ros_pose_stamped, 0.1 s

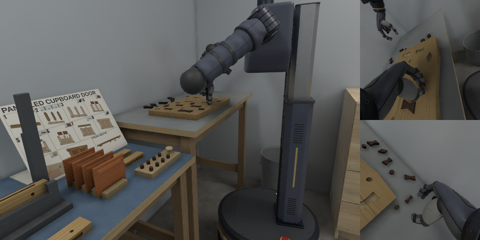R 470 -386 972, 0 0 -100, 100 0 0, 50, tips 15 14 124, 23 80 125, 6 79 125, -10 40 66, -21 39 60. L 315 -35 889, 2 -6 -100, -26 96 -6, 10, tips 16 -34 124, 23 -58 125, 6 -59 125, -10 -43 56, -22 -42 51. Base. Camera 92 1173 1133, 30 -91 -27, -95 -30 -5
right_pose: {position: {x: 0.4702, y: -0.3856, z: 0.9723}, orientation: {x: -0.706, y: -0.708, z: -0.001, w: 0.001}}
right_gripper: {position: 0.0505}
right_thumb: {thumb_x: 0.0151, thumb_y: 0.0140, thumb_z: 0.1240}
right_index: {index_x: 0.0233, index_y: 0.0796, index_z: 0.1251}
right_middle: {middle_x: 0.0061, middle_y: 0.0793, middle_z: 0.1253}
right_ring: {ring_x: -0.0099, ring_y: 0.0400, ring_z: 0.0664}
right_little: {little_x: -0.0213, little_y: 0.0390, little_z: 0.0599}
left_pose: {position: {x: 0.3149, y: -0.0351, z: 0.8893}, orientation: {x: -0.132, y: 0.991, z: -0.031, w: 0.005}}
left_gripper: {position: 0.0101}
left_thumb: {thumb_x: 0.0155, thumb_y: -0.0337, thumb_z: 0.1236}
left_index: {index_x: 0.0232, index_y: -0.0581, index_z: 0.1251}
left_middle: {middle_x: 0.0059, middle_y: -0.0595, middle_z: 0.1249}
left_ring: {ring_x: -0.0100, ring_y: -0.0433, ring_z: 0.0556}
left_little: {little_x: -0.0217, little_y: -0.0416, little_z: 0.0510}
base: {forward: 0.0000, left: 0.0000, turn_left: 0.000}

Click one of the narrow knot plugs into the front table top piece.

right_pose: {position: {x: 0.4703, y: -0.3856, z: 0.9723}, orientation: {x: -0.706, y: -0.708, z: -0.001, w: 0.001}}
right_thumb: {thumb_x: 0.0152, thumb_y: 0.0147, thumb_z: 0.1240}
right_index: {index_x: 0.0233, index_y: 0.0798, index_z: 0.1251}
right_middle: {middle_x: 0.0061, middle_y: 0.0792, middle_z: 0.1258}
right_ring: {ring_x: -0.0099, ring_y: 0.0401, ring_z: 0.0669}
right_little: {little_x: -0.0210, little_y: 0.0391, little_z: 0.0600}
left_pose: {position: {x: 0.3152, y: -0.0353, z: 0.8851}, orientation: {x: -0.132, y: 0.991, z: -0.032, w: 0.006}}
left_gripper: {position: 0.0000}
left_thumb: {thumb_x: 0.0151, thumb_y: -0.0437, thumb_z: 0.1206}
left_index: {index_x: 0.0225, index_y: -0.0535, index_z: 0.1229}
left_middle: {middle_x: 0.0064, middle_y: -0.0539, middle_z: 0.1231}
left_ring: {ring_x: -0.0101, ring_y: -0.0436, ring_z: 0.0554}
left_little: {little_x: -0.0213, little_y: -0.0416, little_z: 0.0510}
base: {forward: -0.0001, left: 0.0000, turn_left: 0.000}
